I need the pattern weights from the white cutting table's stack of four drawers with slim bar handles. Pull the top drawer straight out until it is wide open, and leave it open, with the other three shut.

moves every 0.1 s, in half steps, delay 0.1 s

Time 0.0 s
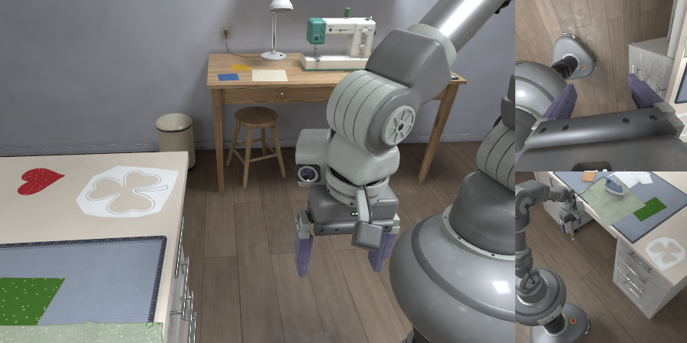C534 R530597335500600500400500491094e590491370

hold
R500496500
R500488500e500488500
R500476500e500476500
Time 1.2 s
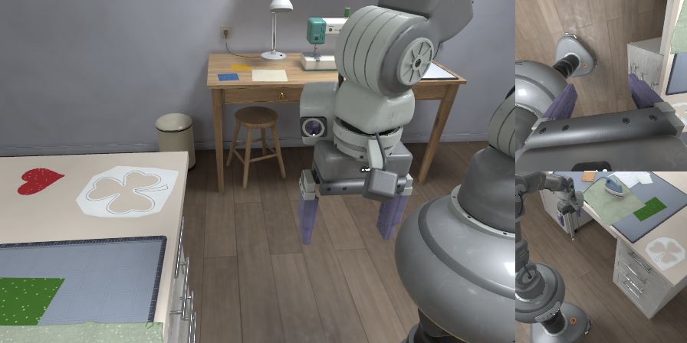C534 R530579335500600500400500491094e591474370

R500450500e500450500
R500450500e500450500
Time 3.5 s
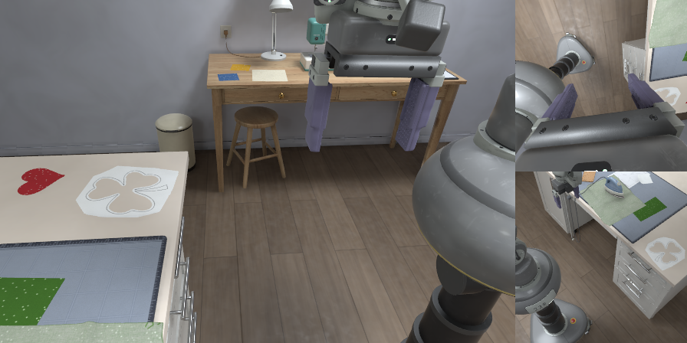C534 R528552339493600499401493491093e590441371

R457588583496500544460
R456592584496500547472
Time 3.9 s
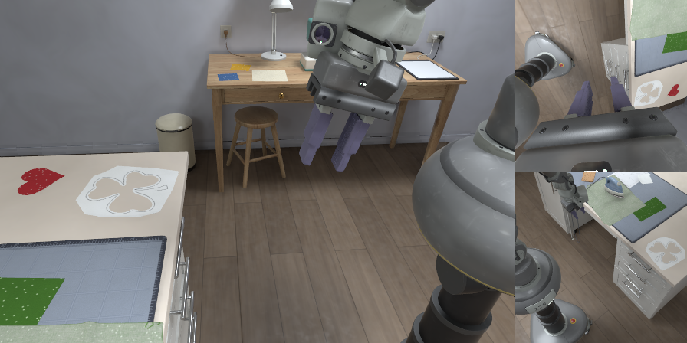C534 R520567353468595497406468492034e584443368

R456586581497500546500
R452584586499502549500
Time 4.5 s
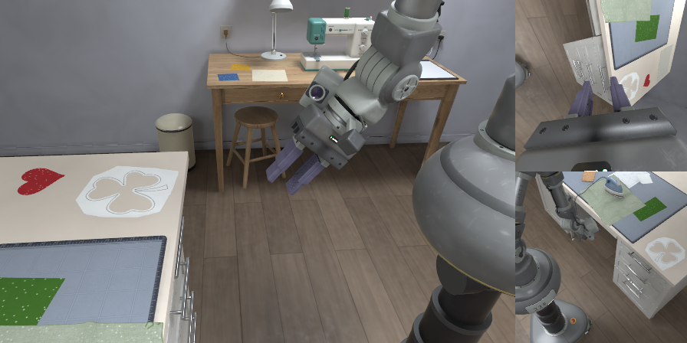C534 R508591374433574494426433494034e551471351

R453586583497500548500e367698528
R454588582496500544500e391696550
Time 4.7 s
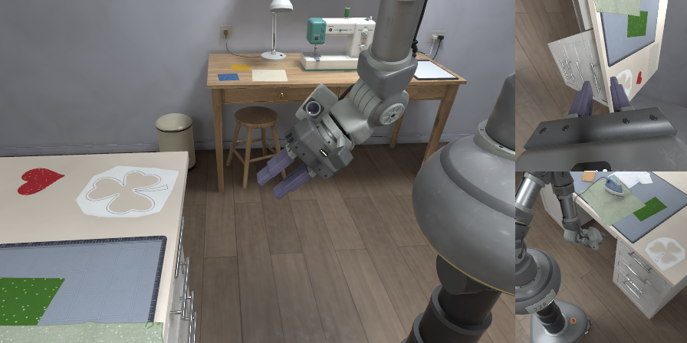C534 R504598381424564493436423494034e538487353

R456592581497500531500e420672564
R456594581e446638566
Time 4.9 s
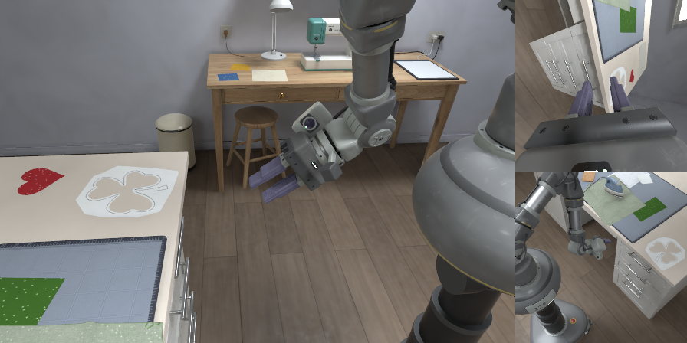C534 R500606388416554492446416495034e531503358

R454596578e464614564
R453598576e474604561
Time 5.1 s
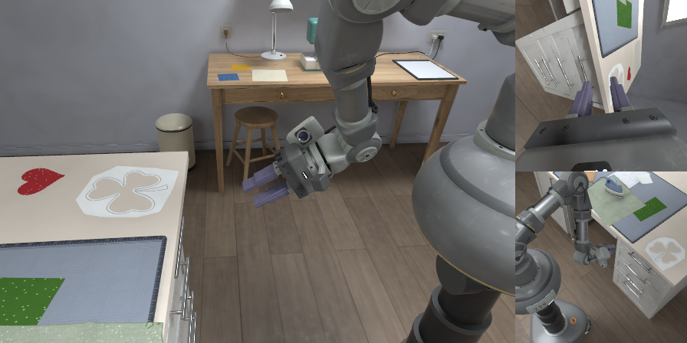C534 R496614395414550492450414495034e527514364

R449598574e482598558
R448598572
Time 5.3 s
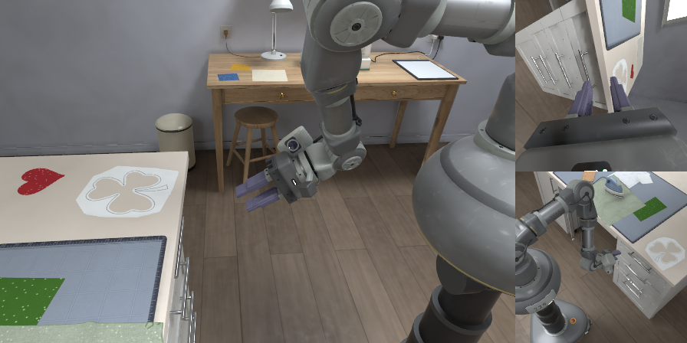C534 R491623402414550492450413495034e525522369

R444598570e495590559
R439596566500502500500e501592558
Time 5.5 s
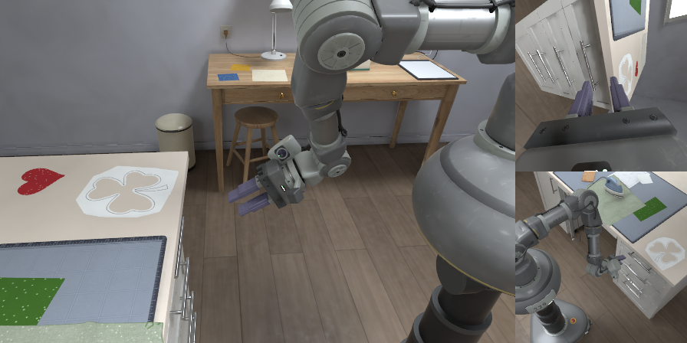C534 R487631408414550491450413495034e524530375

R431594559e506590552
R426590548e511586551
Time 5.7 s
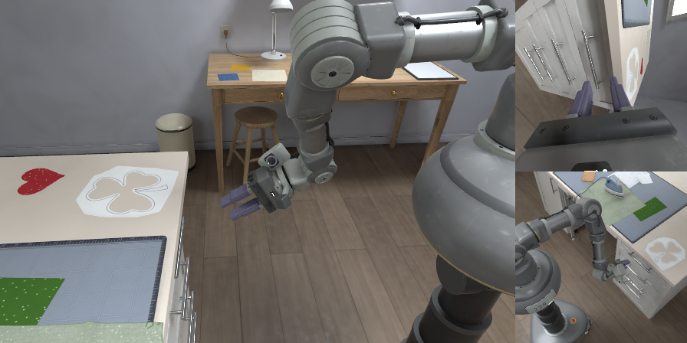C534 R481640414414550492450413496034e525539379

R429576534e512572535
R439558520
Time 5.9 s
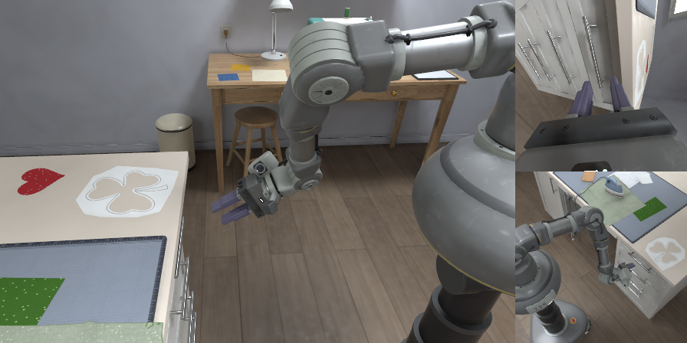C534 R475648418414550491450413496034e526546383

R460532508
hold
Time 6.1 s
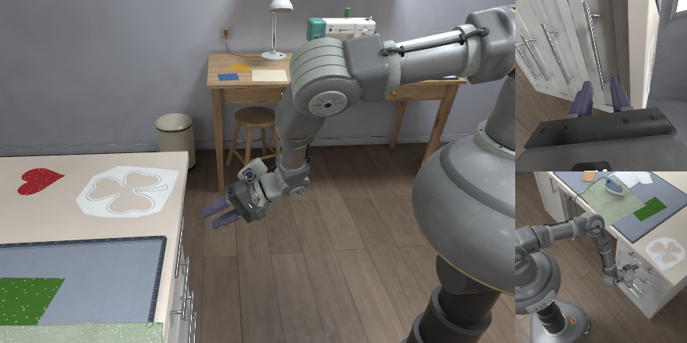C534 R469653419414550492450413496034e527549385

hold
hold
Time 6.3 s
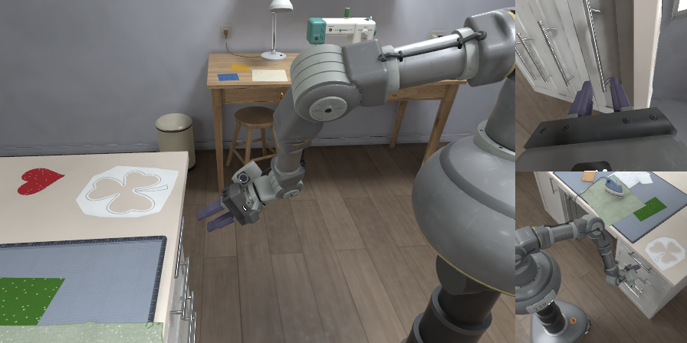C534 R468654420414550492450413496034e527550385

R479512497
R456524496
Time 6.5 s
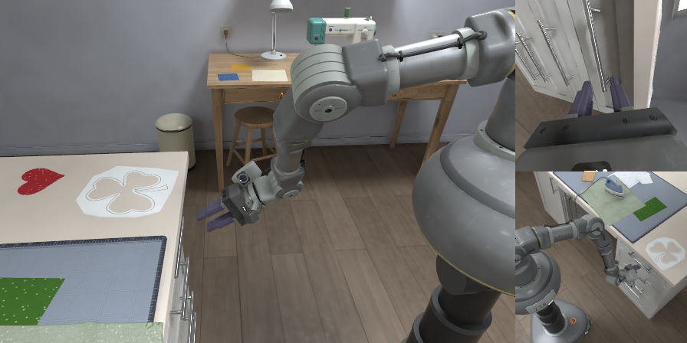C534 R468654419414550492450413496034e527550385

R435538494
R426542495e518554512
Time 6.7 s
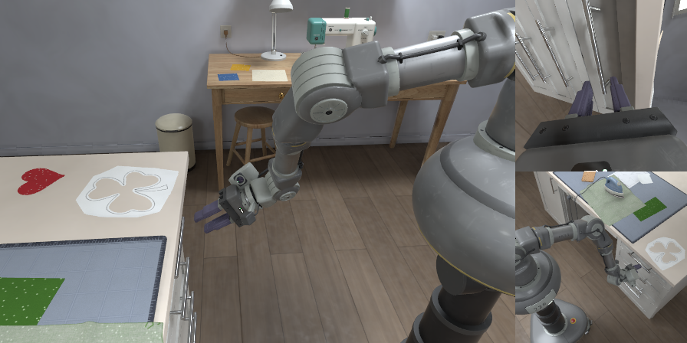C534 R463656419414550492450413496034e528553387

R432540496503502501500
R443532495
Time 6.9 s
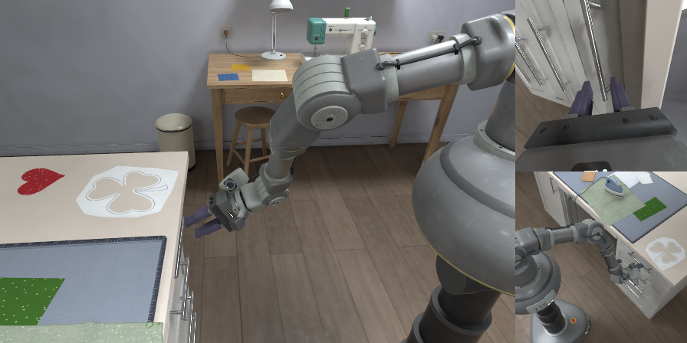C534 R457660419414550492450413496034e530558388

R459522497
R472516498500500500500
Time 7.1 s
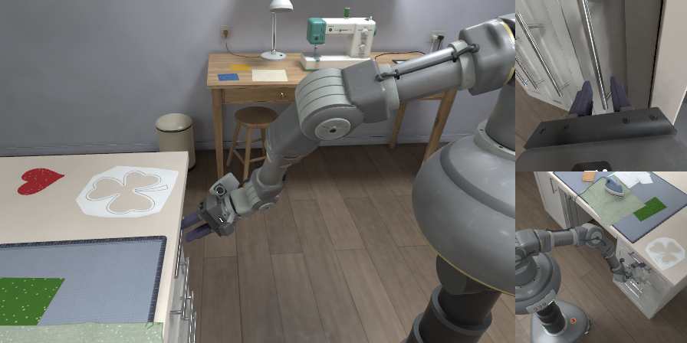C534 R452663418414550493450413495034e531562389

hold
hold
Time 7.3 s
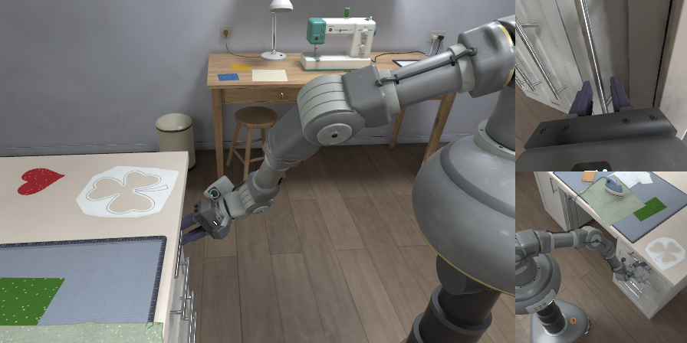C534 R449664418414550493450413495034e532564390

hold
hold
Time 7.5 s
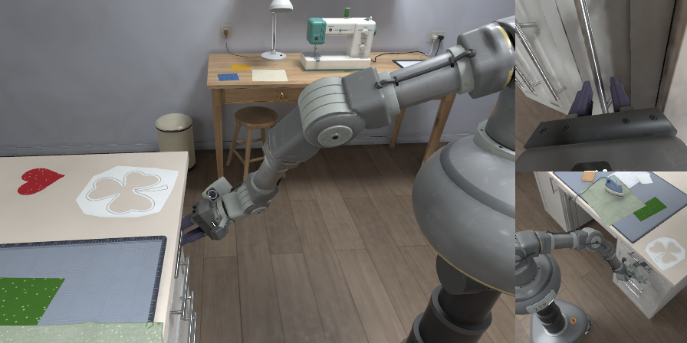C534 R449665418414550493450413495034e532564390

R499498498500500500466
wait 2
R500500500
hold
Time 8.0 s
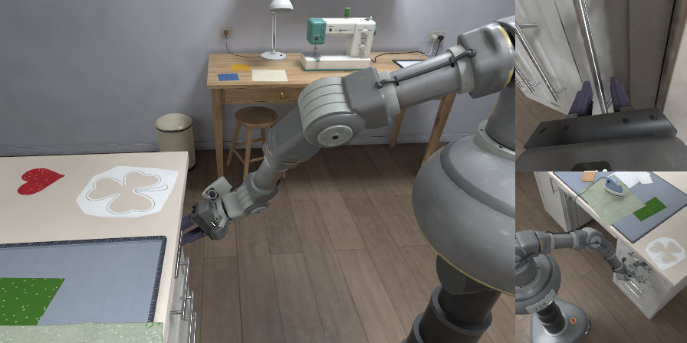C534 R449665418414550493450413495034e532564390

hold
hold
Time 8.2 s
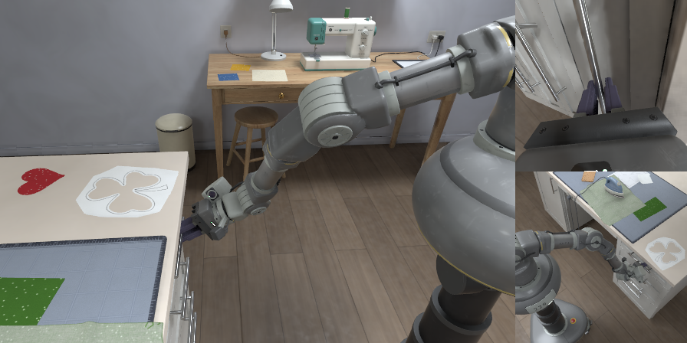C534 R449665418414550493450414495011e532564390

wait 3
R503496501
R511496502
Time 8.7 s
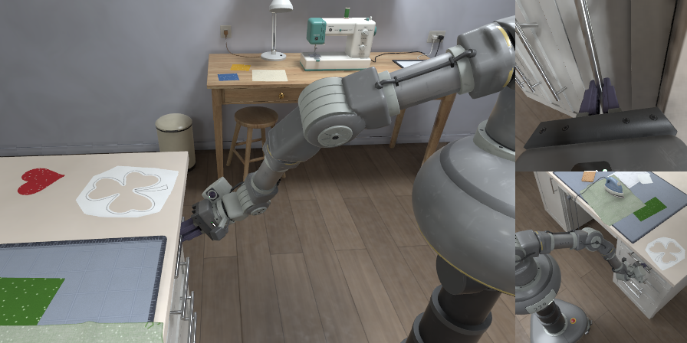C534 R449665418414550493450414495011e532564390

R521496503
R531496503
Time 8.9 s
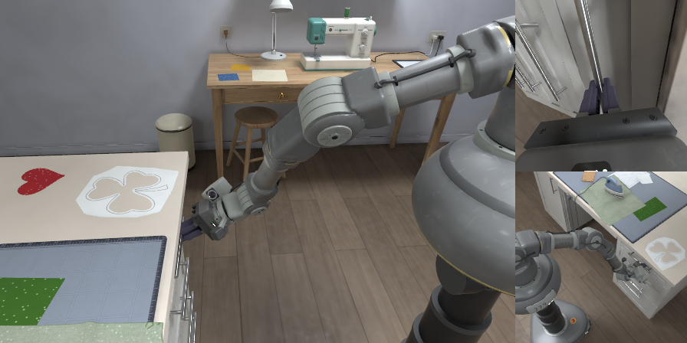C534 R449665418414550493450414495011e532563390

R542496505500500500500
R557498505499500498500
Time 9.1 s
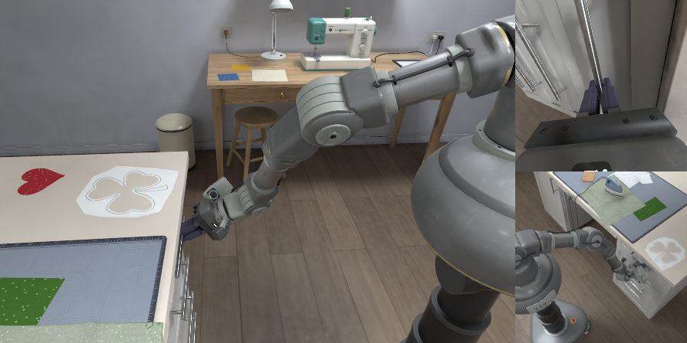C534 R451665418414550493450414495011e531562389

R568498507501500497500
R575498507499500496500
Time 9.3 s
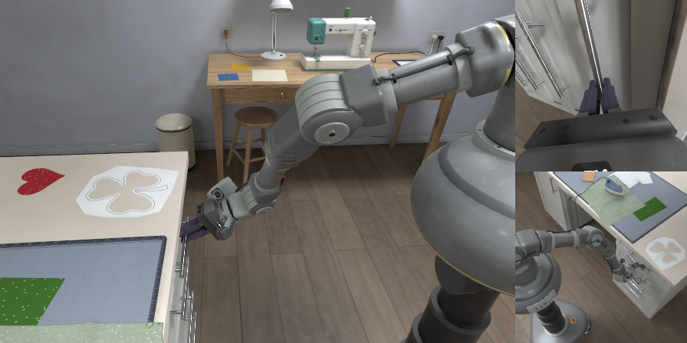C534 R456665418414550493450414495011e530561389

R579498506499500496500
R593498509501500494500
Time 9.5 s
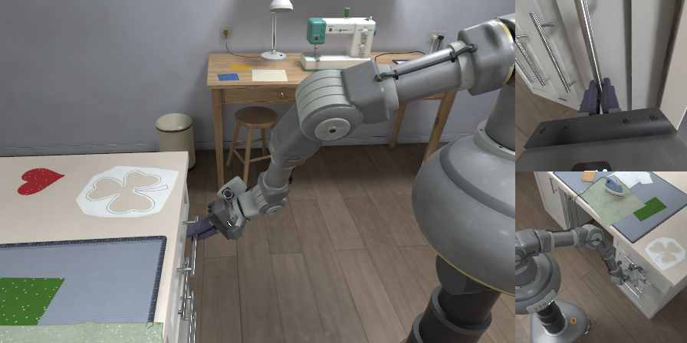C534 R462665419414551493449414495011e530559389

R611498509500500493500
R626498511500500493500
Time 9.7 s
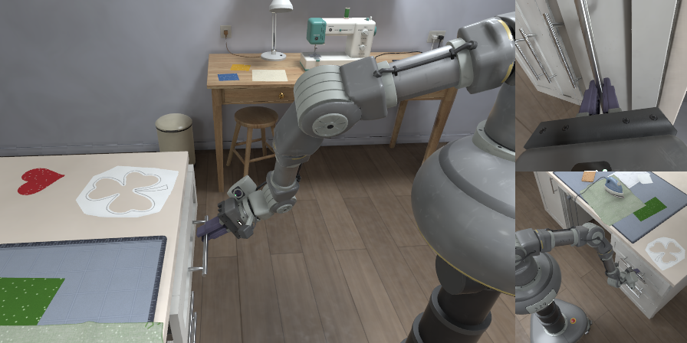C534 R470665420415552493448415495011e529557389

R637500513500500493500
R642500512500500493500
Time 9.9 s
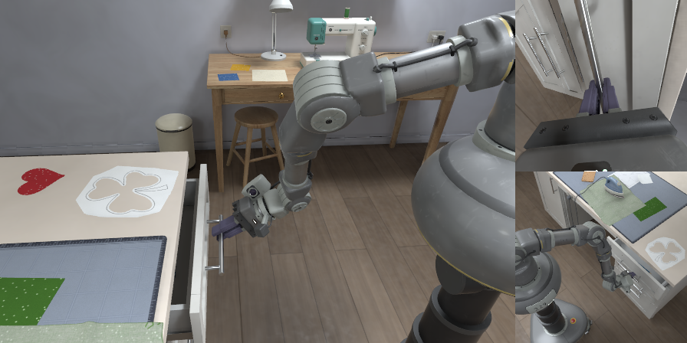C534 R481665421416554493446416495011e529556390

R644500513499500491500
R644500513500500490500
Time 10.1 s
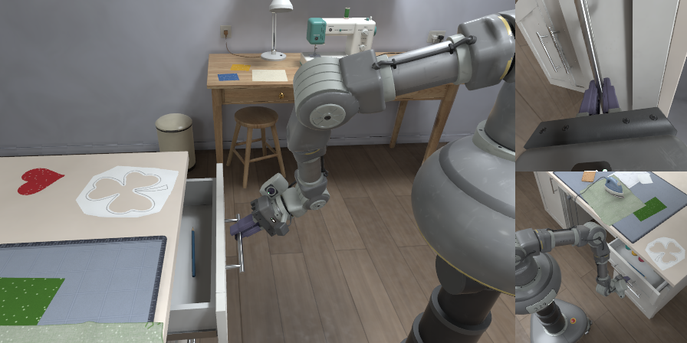C534 R493665422417555494445417495011e529556393

R646500512500500490500
R646500512500500490500
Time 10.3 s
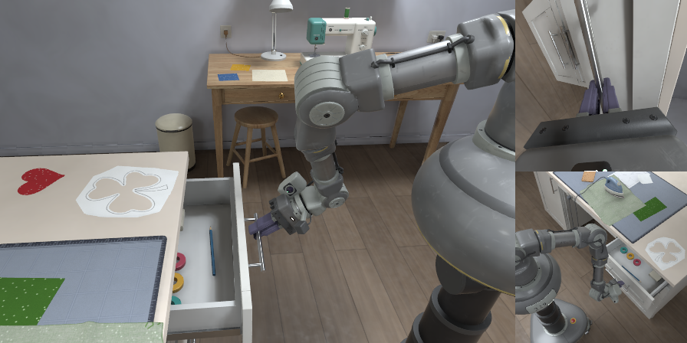C534 R505665423418557494443418495011e530557396

R646500512500500490500
R646500512500500490500
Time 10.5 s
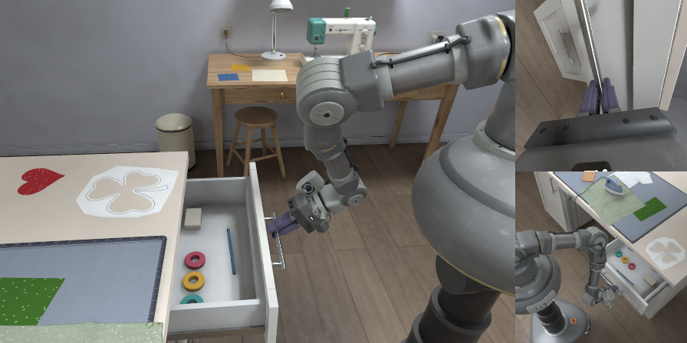C534 R517665424419559494442419495011e532559400

R645502510500500490500
R645502510500500490500
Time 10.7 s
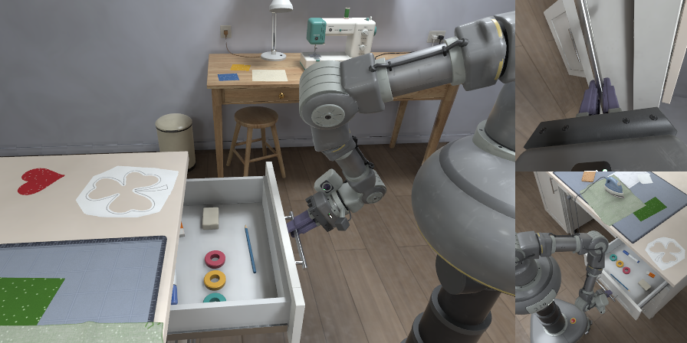C534 R530665425420560494440420494011e534563404

R639502509500500490500
R629502508500500490500
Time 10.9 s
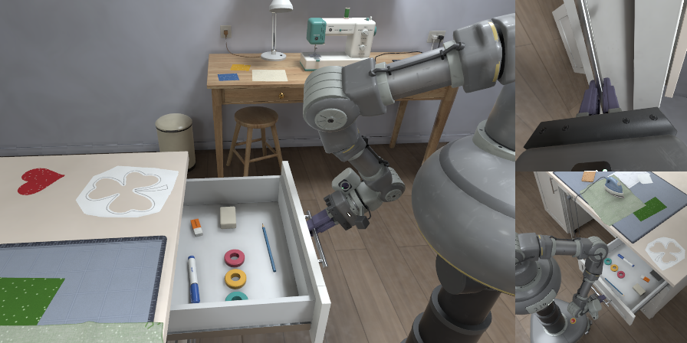C534 R542665426422562494438421494011e537567408

R611502506499500491500
R593502504499500491500
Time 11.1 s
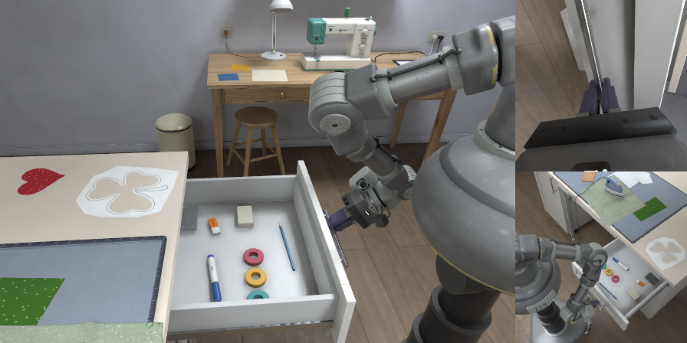C534 R553665427423563494437423494012e541571412

R572502502500500493500
R553502500
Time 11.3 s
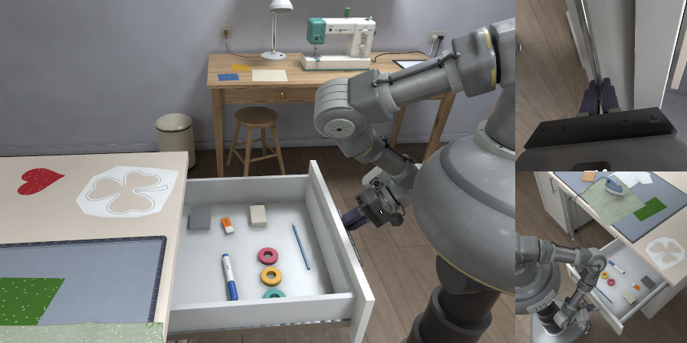C534 R560665428424565494436424494012e544574414

R536502500
R519500496499500496500
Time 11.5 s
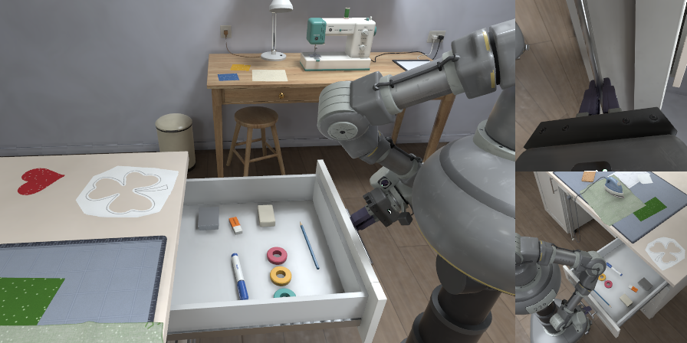C534 R565666428424565494435424494011e545575415

R509500496
hold
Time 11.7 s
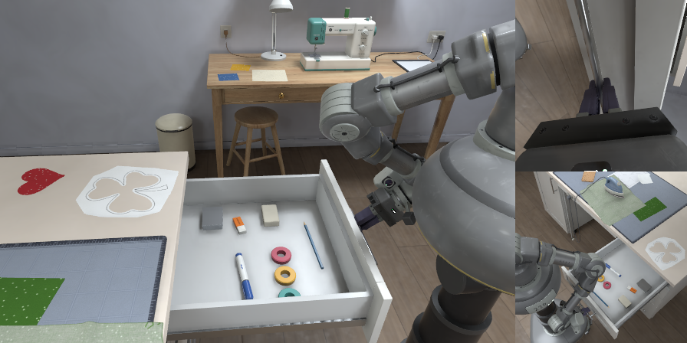C534 R566666428425566494435424494011e545575415

hold
R502498499500500500500
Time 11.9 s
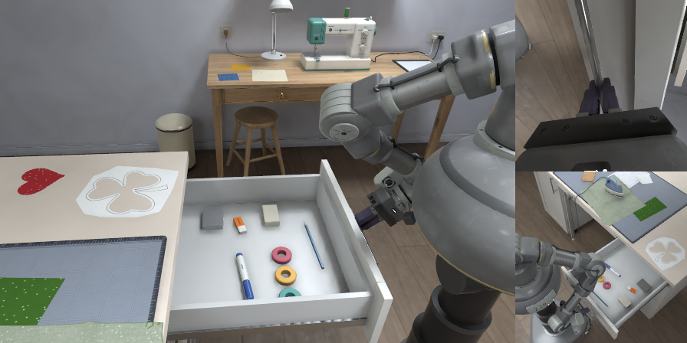C534 R566666428425566494434425494011e545575415

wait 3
R502498499500500500522
hold
hold
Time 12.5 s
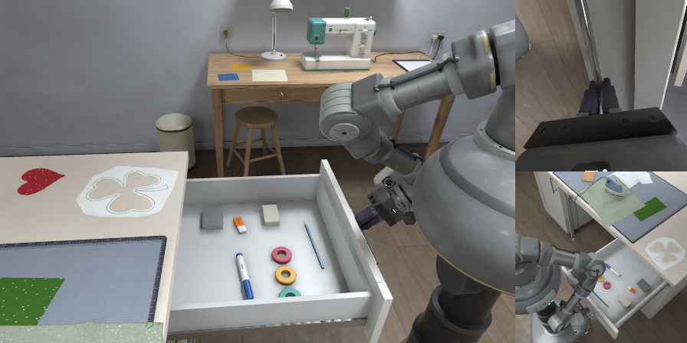C534 R566666428425566494434425494011e545575415

hold
hold
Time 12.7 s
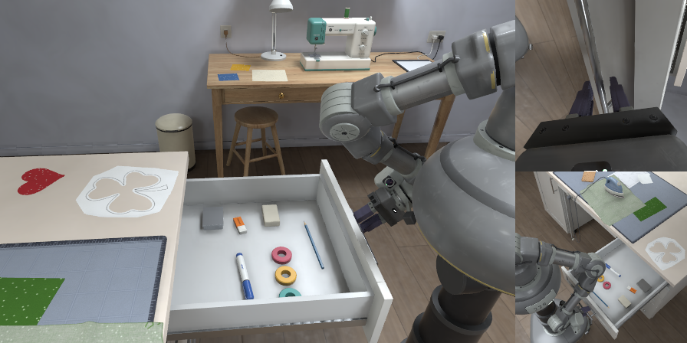C534 R566665428425566494434425494033e545575416

R497502499
R504496499
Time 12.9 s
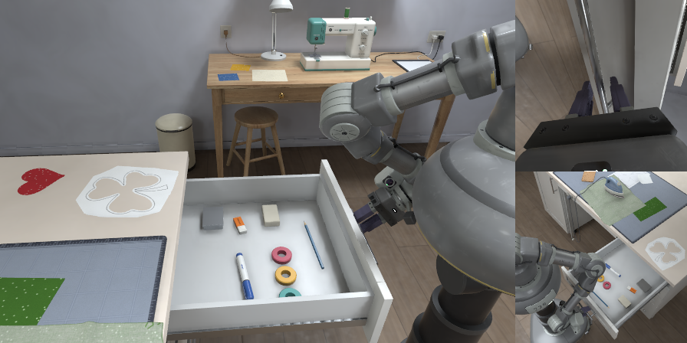C534 R566665428425566494434425494033e545575415

R521480503499500498500e504488524
R538458513e510472554
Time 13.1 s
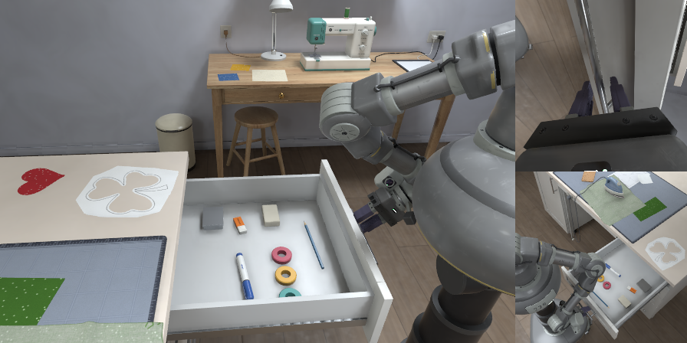C534 R567664428425566494434425494033e546575416

R548430531499500498500e519446589
R547410550499500498500e524420610
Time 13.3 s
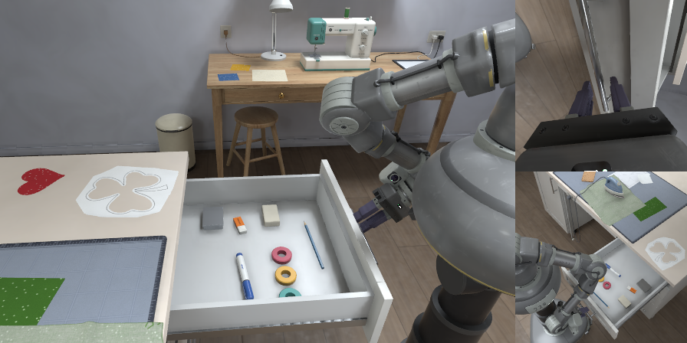C534 R571659430426567494434425494033e547571423

R532396565e527390617
R515398572e528372609
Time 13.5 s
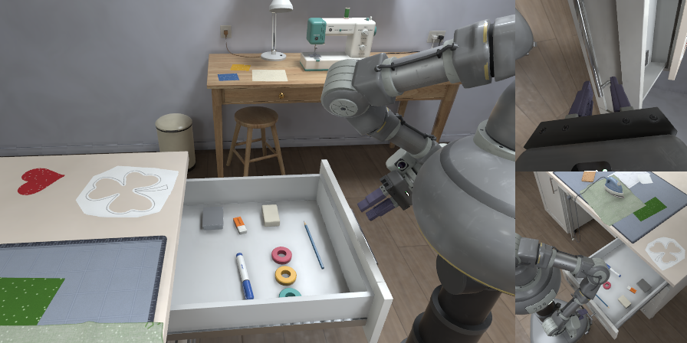C534 R575651435426567494433426495033e549563433

R504408565e529370592
R499430549499498498500e525390565
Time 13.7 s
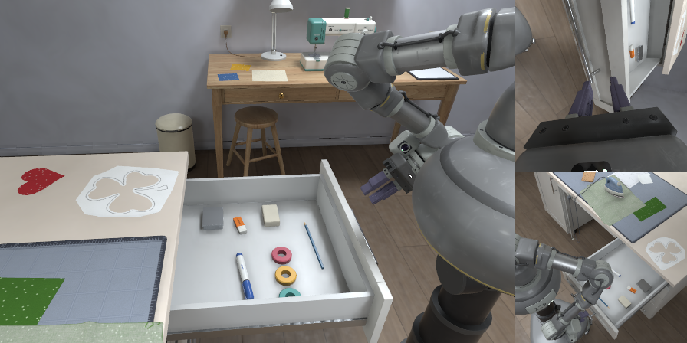C534 R575642442426567494433426495033e552551442

R499460527e515432536
hold
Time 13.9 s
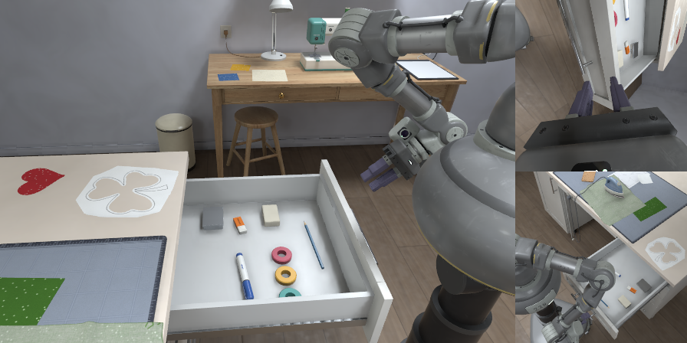C534 R575637445427568493432426495033e554543446

R499496503
hold
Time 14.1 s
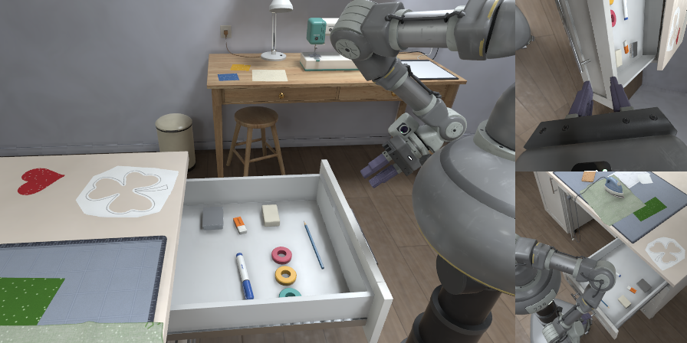C534 R575637445427568493432427495033e554543446

hold
hold
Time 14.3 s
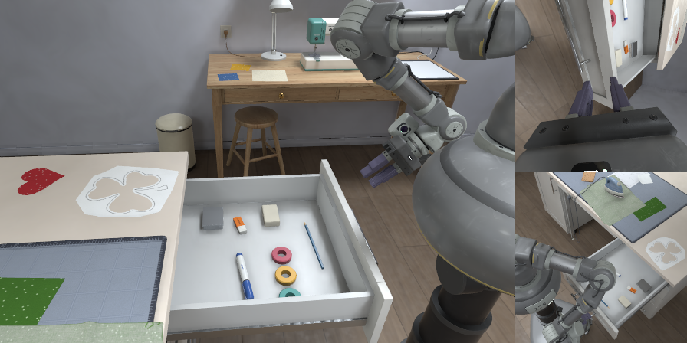C534 R575637445427568493432426495033e554543446

hold
hold
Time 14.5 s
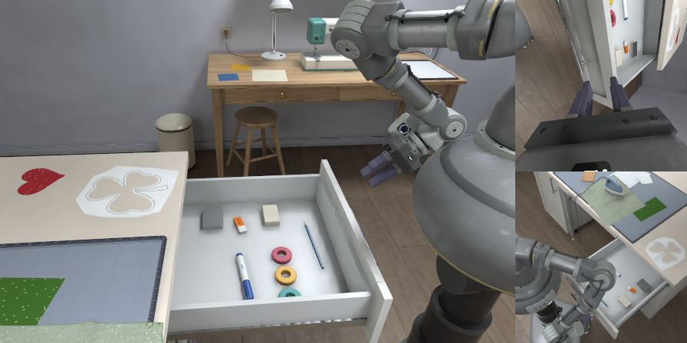C534 R575637445427568493432426495033e554543446

hold
hold
